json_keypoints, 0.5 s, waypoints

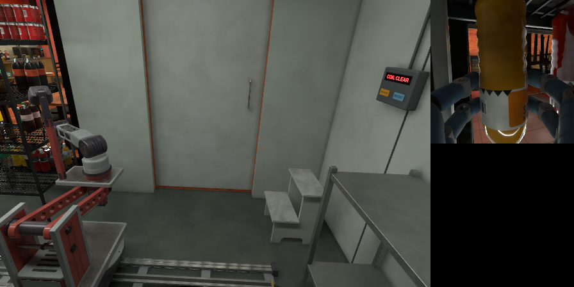R 888 610 427, 92 31 -25, -32 95 0, 52, tips 18 -33 146, 18 35 146, -18 37 146, -18 -32 146. Base. Camera -1012 -782 1398, 92 1 -39, 3 -100 3
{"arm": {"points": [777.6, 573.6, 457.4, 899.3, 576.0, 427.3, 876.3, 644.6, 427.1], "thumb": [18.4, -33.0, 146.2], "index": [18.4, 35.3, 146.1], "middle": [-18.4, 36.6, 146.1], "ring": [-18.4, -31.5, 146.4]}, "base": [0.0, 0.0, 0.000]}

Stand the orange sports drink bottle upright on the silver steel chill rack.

{"arm": {"points": [752.7, 561.3, 479.8, 871.6, 571.6, 448.5, 853.1, 625.9, 448.5], "thumb": [18.4, -9.5, 138.6], "index": [18.4, -2.4, 133.0], "middle": [-18.4, -2.1, 133.0], "ring": [-18.4, 3.4, 132.7]}}
